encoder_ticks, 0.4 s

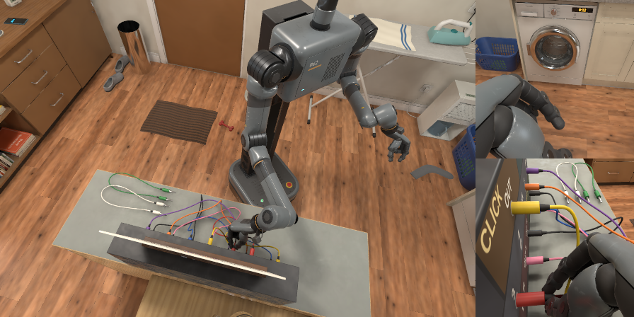R joints 6 10 16 87 -29 -102 151, 425 -538 107, 36 -40 -84, -91 -36 -21, 0, tips 13 40 122, 24 54 125, 6 45 64, -14 42 57. L joints -13 25 -26 125 -19 -80 115, 480 240 167, 48 -31 -82, -35 -93 14, 12, tips 17 -27 123, 25 -66 125, 6 -44 75, -13 -40 67. Torso joints 797. Base. Camera 595 -683 1076, -43 31 -85, 52 85 5
2122,2157,2225,3043,1720,889,3770,0,13,40,122,24,54,125,6,45,64,-14,42,57,1904,2332,1747,3476,1828,1133,3352,12,17,-27,123,25,-66,125,6,-44,75,-13,-40,67,797,0,0,2048

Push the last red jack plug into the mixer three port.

2127,2161,2226,3032,1722,900,3770,0,18,56,116,22,34,116,6,45,64,-13,42,56,1910,2330,1745,3471,1828,1131,3352,12,17,-26,123,25,-66,125,6,-44,74,-13,-40,67,797,0,0,2048
